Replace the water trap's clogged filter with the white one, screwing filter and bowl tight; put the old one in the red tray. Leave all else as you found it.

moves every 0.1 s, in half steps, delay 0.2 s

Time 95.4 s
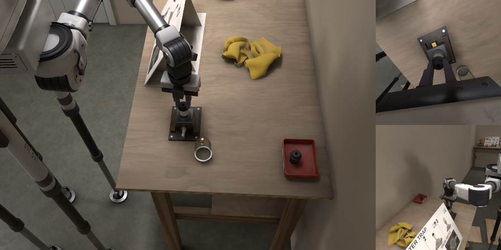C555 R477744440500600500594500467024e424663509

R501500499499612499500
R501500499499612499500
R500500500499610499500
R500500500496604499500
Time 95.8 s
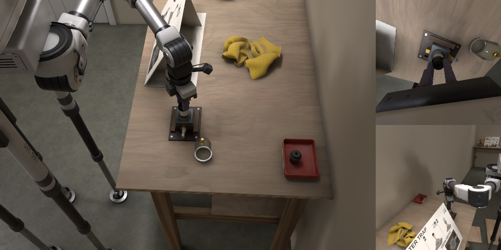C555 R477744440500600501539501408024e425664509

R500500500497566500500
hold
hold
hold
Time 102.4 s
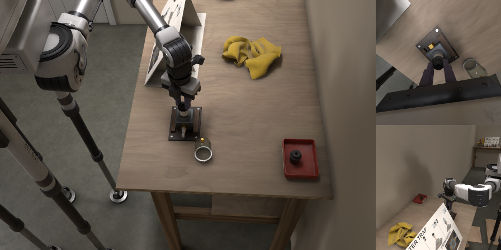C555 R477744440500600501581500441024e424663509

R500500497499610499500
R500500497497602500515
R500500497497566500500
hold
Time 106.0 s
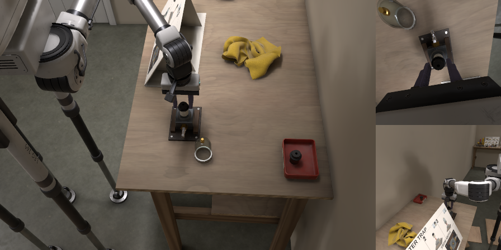C555 R477745440500600500400500509039e425658507

R500500500500500500475
hold
hold
hold
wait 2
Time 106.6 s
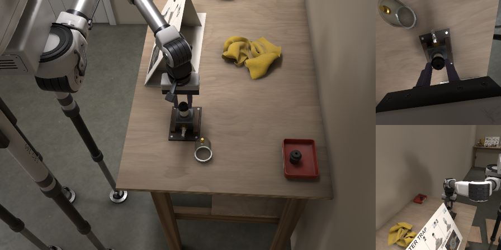C555 R477745440500600500400500508026e425658507

R500500500500508500500
R500500500500544500500e500510503
R500500500500584500500
R500500500499602499500
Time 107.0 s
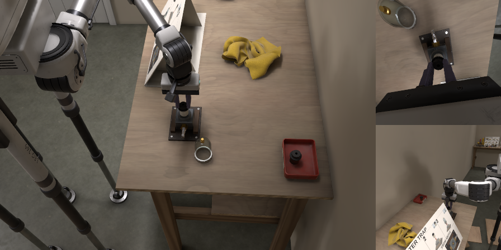C555 R477745440500600500401500514024e425658508

R500500500499606499500
R500500500499606499500
R501500499499604499500
R501500499499604499500
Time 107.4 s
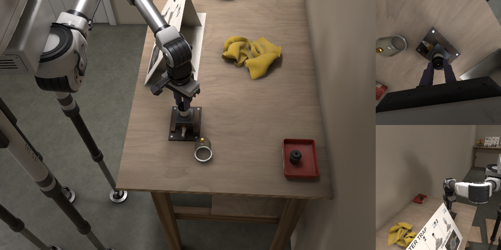C555 R477745440500600501430500572024e425659508

R501500499497606500500
R501500499497606500500
R501500499497606500500
R500500497497606500500e497518506
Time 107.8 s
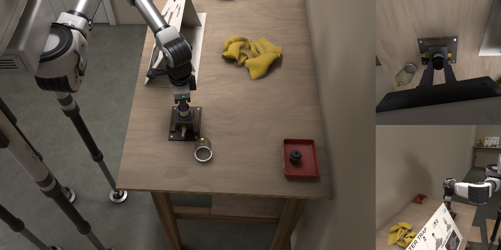C555 R477745440500600501501499600024e425660508

R500500497497604500500
R500500497497604500500
R500500497497606500500
R500500497497606500500
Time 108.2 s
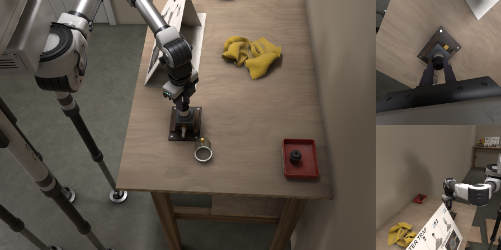C555 R477745440500600501572499570024e425662509

R500500497497606500500
R500500497497606500500
R500500497499606499500
R500500497499606499500
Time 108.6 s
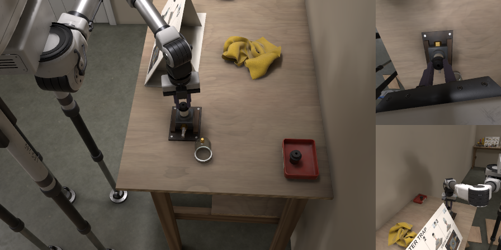C555 R477745440500600501600500498024e424663509

R500500497499606499500
R500500497497604500500
R500500497497604500500
R500500497497606500500
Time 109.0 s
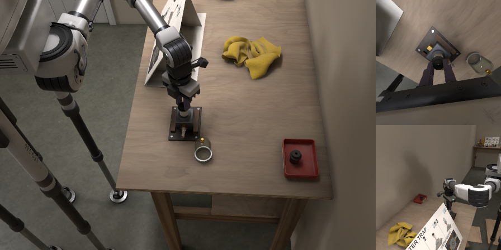C555 R477745440500600501568500427024e424664509

R500500497499602499500e497510503
R500500497499578499500
R499500499497550500500
R499500499497528500500
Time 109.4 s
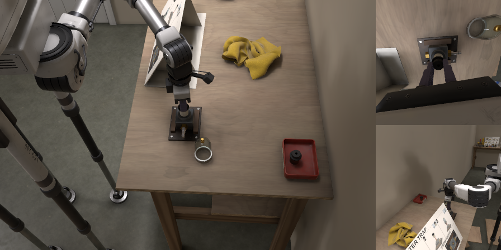C555 R477745440500600501492501400025e424665509

hold
R500500497500504500500
hold
R501500499500502500513
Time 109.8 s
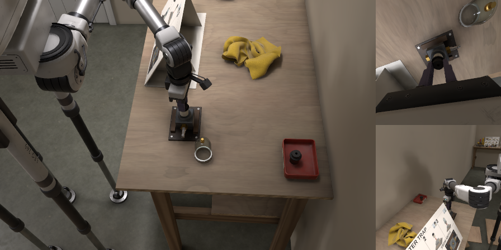C555 R477745440500600500476500403025e424665509

hold
hold
hold
hold
hold
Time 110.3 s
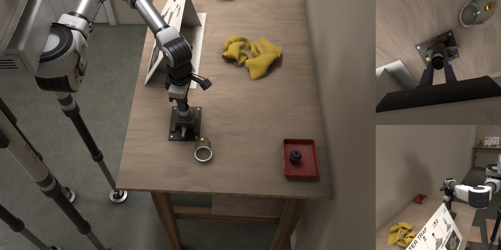C555 R477745440500600500476500403029e424665509

R500498500500500500513
R500484500500490500500
R501468496500478500514
R513464470500468500500
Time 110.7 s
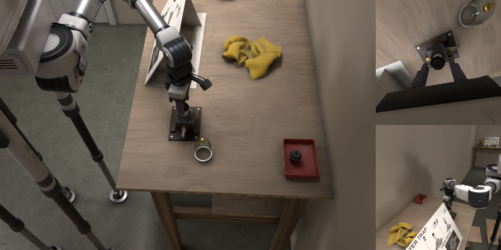C555 R477744440500600500476500403051e424665509

R527472439500462500507
R539486417501460501500
R542500405501460501506
R542504405500462500500
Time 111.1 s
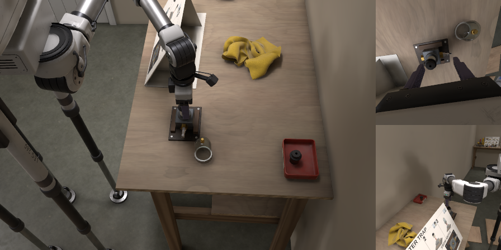C555 R481737431500600500501500400071e431661506

R537504415500462500500
R529504438500470500500
R519502459499478499500
R510500479499488499500
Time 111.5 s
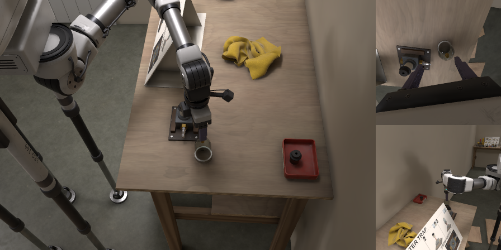C555 R490738412500600501529501404077e454660494

R503500492500496500503
hold
hold
hold
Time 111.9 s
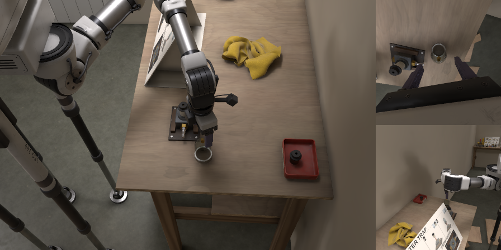C555 R492738407500600500536500407077e459660489

hold
hold
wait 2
R500516500500488500497
R501534499500476500496
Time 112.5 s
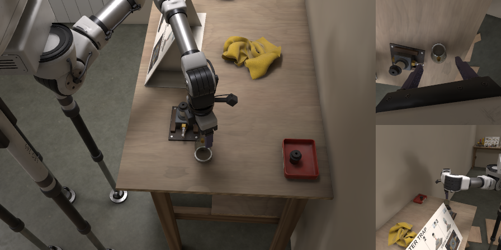C555 R492738407500600500536500407080e459660489

R501558499500468500500
R500576500500464500500
R499582499500462500500
R499574499500462500492
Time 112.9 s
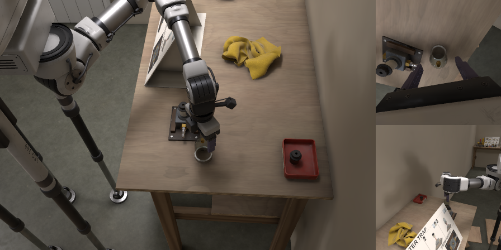C555 R492750407500600500556500417076e462666488

R499556499500468500500
R499538499499478499500
R500520500499488499500
hold
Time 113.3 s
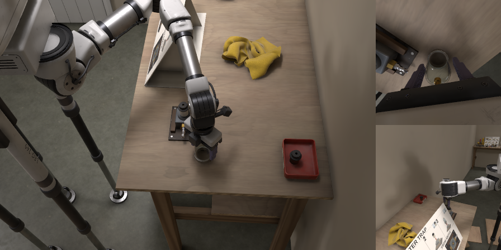C555 R492762407499600500573500431068e464672487

hold
R500500500500500500473
hold
hold
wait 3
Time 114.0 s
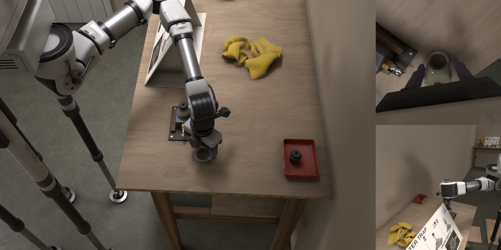C555 R492764407500600500575500434068e464674487

hold
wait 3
R500484500500490500500
R500464500501478501500
R501440501503468500500e490474507
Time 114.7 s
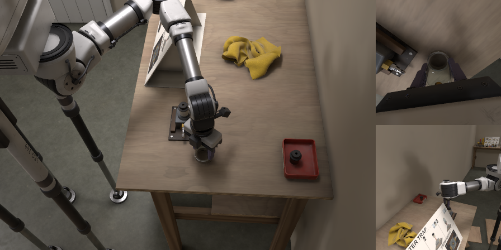C555 R492764407500600500575500434051e464674487

R501422501501462499500
R501408501500460500500
R499404504500460500500
R493408516500462500500
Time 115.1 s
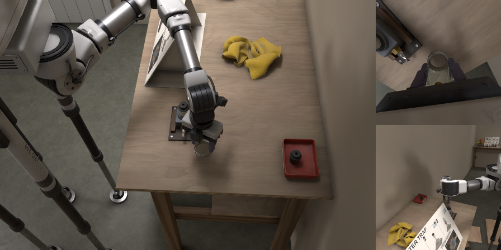C555 R492752407501600500588500452051e462668488

R484418535501462501500
R473444561500462503500
R464474580499460501500
R460490590500460500500
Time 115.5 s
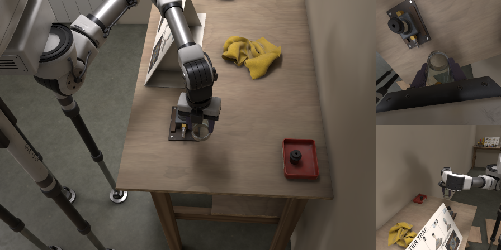C555 R490732411500600500598500480051e454657492

R460496590500462500500
R463504582501462501500
R468512571501462501500
R481522544501470501500
